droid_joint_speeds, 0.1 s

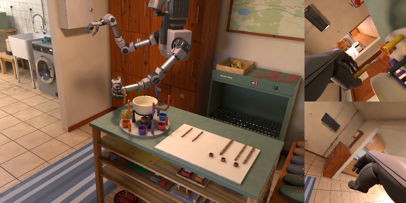R joints 60 26 100 28 -95 0, 644 -405 500, 46 -2 -89, 89 9 45, 30, tips 15 25 125, 22 69 125, 5 70 125, -11 40 66, -27 38 59. L joints 39 -3 44 -92 -78 4, 609 416 202, -39 92 1, -92 -39 6, 24, tips 15 -27 125, 22 -67 125, 5 -66 125, -11 -40 66, -27 -38 60. Torso joints 731. Base. Camera 1144 2045 931, -38 -83 -41, -91 41 3

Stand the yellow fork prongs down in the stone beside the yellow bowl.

[-0.02, 0.01, 0.02, 0.01, -0.01, 0.01, 0.69, 0.000, 0.000, 0.000, 0.000, 0.000, 0.000, 0.000, 0.000, 0.000, 0.000, 0.000, 0.000, 0.000, 0.000, 0.000, -0.07, -0.12, 0.50, 0.00, 0.08, -0.48, 0.74, 0.000, 0.000, 0.000, 0.000, 0.000, 0.000, 0.000, 0.000, 0.000, 0.000, 0.000, 0.000, 0.000, 0.000, 0.000, 0.000, 0.000, 0.000, 0.00]
